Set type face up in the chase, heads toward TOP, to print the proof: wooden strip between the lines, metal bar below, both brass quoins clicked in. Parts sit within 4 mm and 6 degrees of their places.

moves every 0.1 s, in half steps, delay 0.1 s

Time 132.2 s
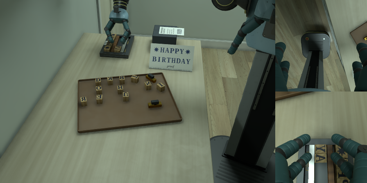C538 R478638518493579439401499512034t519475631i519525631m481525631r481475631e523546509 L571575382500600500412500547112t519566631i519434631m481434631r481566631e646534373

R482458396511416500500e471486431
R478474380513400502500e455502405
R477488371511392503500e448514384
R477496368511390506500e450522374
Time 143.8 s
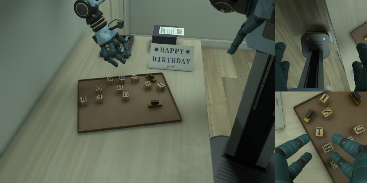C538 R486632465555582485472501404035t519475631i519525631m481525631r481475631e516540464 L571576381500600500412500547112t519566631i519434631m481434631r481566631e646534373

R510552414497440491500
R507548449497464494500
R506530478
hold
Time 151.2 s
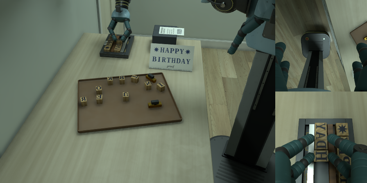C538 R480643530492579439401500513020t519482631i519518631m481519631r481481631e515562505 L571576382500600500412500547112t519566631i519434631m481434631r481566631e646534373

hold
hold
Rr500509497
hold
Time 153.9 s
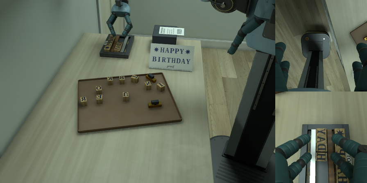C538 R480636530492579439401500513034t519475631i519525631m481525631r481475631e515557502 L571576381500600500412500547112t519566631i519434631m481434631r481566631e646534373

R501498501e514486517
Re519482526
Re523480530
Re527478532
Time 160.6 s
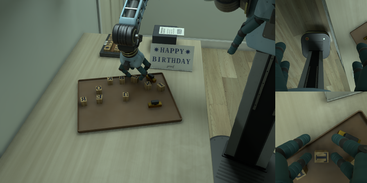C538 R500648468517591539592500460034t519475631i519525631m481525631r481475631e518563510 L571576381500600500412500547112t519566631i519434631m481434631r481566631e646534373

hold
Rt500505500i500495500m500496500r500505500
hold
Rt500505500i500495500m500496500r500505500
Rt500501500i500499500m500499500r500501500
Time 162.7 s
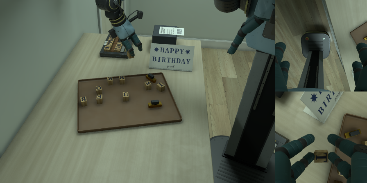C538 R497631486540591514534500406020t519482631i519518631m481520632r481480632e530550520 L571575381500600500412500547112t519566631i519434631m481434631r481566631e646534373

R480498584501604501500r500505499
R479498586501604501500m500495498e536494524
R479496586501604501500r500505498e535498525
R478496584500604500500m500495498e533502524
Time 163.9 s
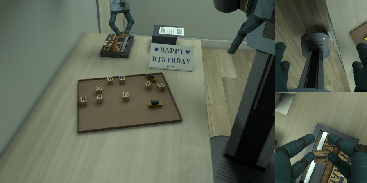C538 R483632525508590458402500482020t519482631i519518631m481519631r481481631e546549531 L571576382500600500412500547112t519566631i519434631m481434631r481566631e646534373

R486542552501556501500e476500487
R492534529501532501500m500493498
hold
Rr500508498
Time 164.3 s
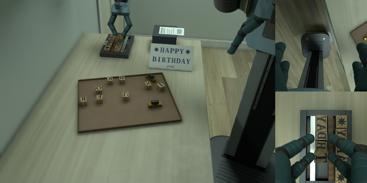C538 R480639534494591458401500514020t519482631i519518631m481519631r481481631e543549529 L571576381500600500412500547112t519566631i519434631m481434631r481566631e646535373

hold
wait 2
R504500502r500508498
Rm500492498
R504502504
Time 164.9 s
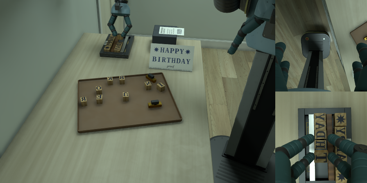C538 R480639534494591458401500514020t519482631i519518631m481519631r481481631e543548529 L571576381500600500412500547112t519566631i519434631m481434631r481566631e646535373

R503504503
R503514500
R503522500r500509497
R501528499
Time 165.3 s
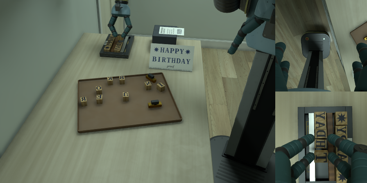C538 R480641534494591458401500514020t519482631i519518631m481519631r481481631e543549529 L571576381500600500412500547112t519566631i519434631m481434631r481566631e646535373

R501528499m500491498
R503522494
R503514492
R503506492
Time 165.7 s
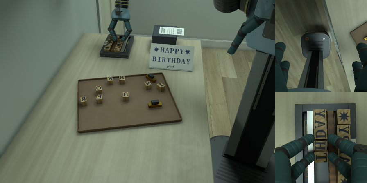C538 R480645534494591458401500514020t519482631i519518631m481519632r481481631e541552529 L571576382500600500412500547112t519566631i519434631m481434631r481566631e646535373

R503502494
Rr500509497
Rm500490497
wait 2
Rt500493500i500507500m500498497r500502498
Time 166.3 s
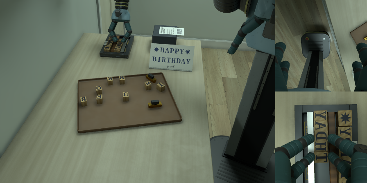C538 R480646533494591458401500514020t519482631i519518631m481519632r481481631e541552529 L571576382500600500412500547112t519566631i519434631m481434631r481566631e646535373

Rm500499497r500500498
Rm500500497r500500498
Rm500500499r500499499
Rm500501499r500499499
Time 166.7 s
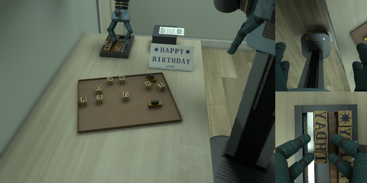C538 R480646533494591458401500514033t519475631i519524631m481520629r481480630e541552529 L571576381500600500412500547112t519566631i519434631m481434631r481566631e646535373

Rm500502500r500498500
Rm500503501r500497501
Rm500504502r500497501
R503492500r500497501
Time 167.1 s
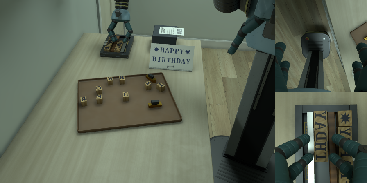C538 R480646533494591458401500514034t519475631i519525631m481522630r481477630e541552529 L571576381500600500412500547112t519566631i519434631m481434631r481566631e646535373

R503482500r500498501
R503468500
R503456500
R502448490500488500500
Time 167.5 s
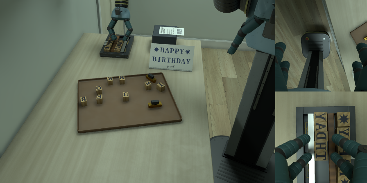C538 R480643533494591459401500515034t519475631i519525631m481525631r481475631e542550529 L571576381500600500412500547112t519566631i519434631m481434631r481566631e646535373

R499444473500466500500
R497450456500438500500e481494485
R493460440499416499500e465508481
R492472430499402499500e455516476
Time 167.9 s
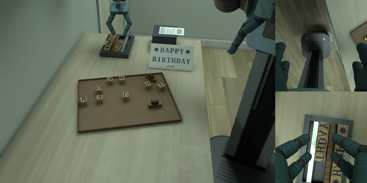C538 R480635528502591459400500494034t519475631i519525631m481525631r481475631e542546527 L571575381500600500412500547112t519566631i519434631m481434631r481566631e646535373

R492482428500396497500e447520470
R492490428500392500500
R491496429500392500500
R491498429499392499500
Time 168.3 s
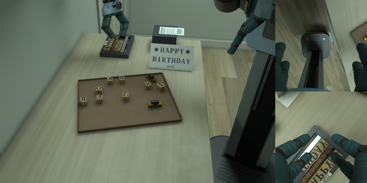C538 R479632516527591469424500435034t519475631i519525631m481525631r481475631e533549522 L571576381500600500412500547112t519566631i519434631m481434631r481566631e646535373

R488498429499392499500
R487500430499392499500
R485500432500392500500e459528468
R485500432500392500500
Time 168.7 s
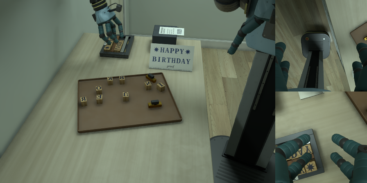C538 R477632507540591487467500406034t519475631i519525631m481525631r481475631e527551517 L571576381500600500412500547112t519566631i519434631m481434631r481566631e646535373

R484498433500392500500
R482498432500392500500
R479498431500392500500
R479500431500392500500
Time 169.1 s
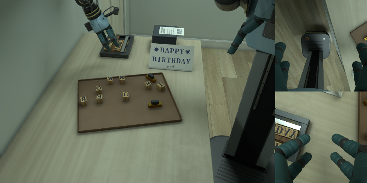C538 R474632496541590512526500404034t519475631i519525631m481525631r481475631e521555512 L571576381500600500412500547112t519566631i519434631m481434631r481566631e646534373

R477498431500392500500
R475498430500392500500
R475498430500392500500
R475500427500392500500
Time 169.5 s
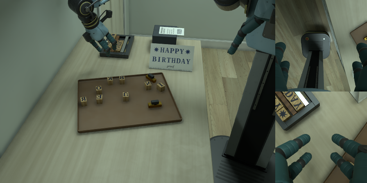C538 R469632484525590535581500441034t519475631i519525631m481525631r481475631e516561507 L571576381500600500412500547112t519566631i519434631m481434631r481566631e646534373

R474500426499392501500
R473500424499392501500
R473498424499392501500
R473498421500392500500
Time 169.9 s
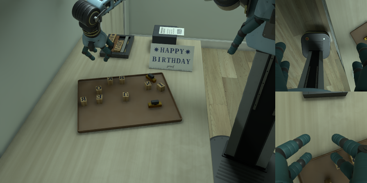C538 R464632474505590542599500490034t519475631i519525631m481525631r481475631e514565504 L571576381500600500412500547112t519566631i519434631m481434631r481566631e646534373

R474498420500392500500
R474498420500392500500
R474498417500390500500
R474498417499390501500
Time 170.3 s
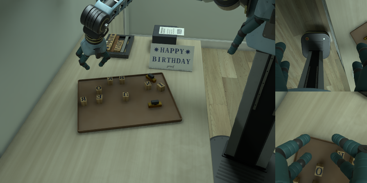C538 R459632461480590538588499547034t519475631i519525631m481525631r481475631e513568502 L571576381500600500412500547112t519566631i519434631m481434631r481566631e646534373

R476498416499390501500
R477502414499390501500
R479506413500390500500
R479516413500390500500
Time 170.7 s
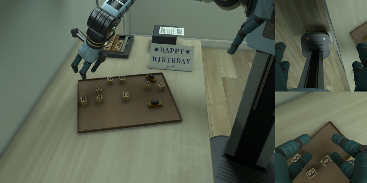C538 R454633445461591517539499592034t519475631i519525631m481525631r481475631e513570501 L571576381500600500412500547112t519566631i519434631m481434631r481566631e646534373

R480528415497392500500
R484540425497404500500
R489546442497426500500
R494542462499452501500
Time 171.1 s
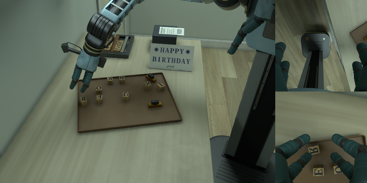C538 R451637433458591497490499600034t519475631i519525631m481525631r481475631e512572500 L571576381500600500412500547112t519566631i519434631m481434631r481566631e646534373

R499528482499474501500
hold
hold
hold
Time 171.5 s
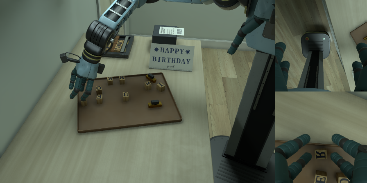C538 R450642429459591490475499597034t519475631i519525631m481525631r481475631e512575499 L571576381500600500412500547112t519566631i519434631m481434631r481566631e646534373

hold
R503506500
R504514499500498500500
R504524499
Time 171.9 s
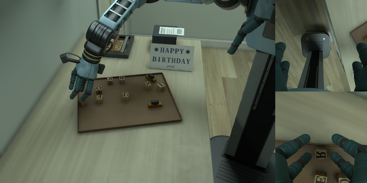C538 R450642429459591490474500597034t519475631i519525631m481525631r481475631e512575499 L571576381500600500412500547112t519566631i519434631m481434631r481566631e646534373

R503528500
R503526500
R503520500
hold
